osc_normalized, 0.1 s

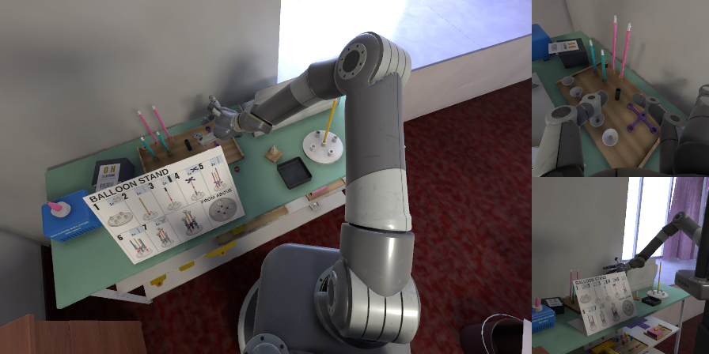R 596 479 184, 18 84 -51, 98 -18 5, 41, tips 0 -33 176, 30 125 157, 0 31 178, -30 125 157. Camera 6 165 937, 48 6 -87, 12 -99 0

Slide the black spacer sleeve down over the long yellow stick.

[0.023, 0.065, -0.117, -0.011, -0.002, 0.047, 0.46, 0.000, 0.000, 0.000, 0.000, 0.000, 0.000, 0.000, 0.000, 0.000, 0.000, 0.000, 0.000]
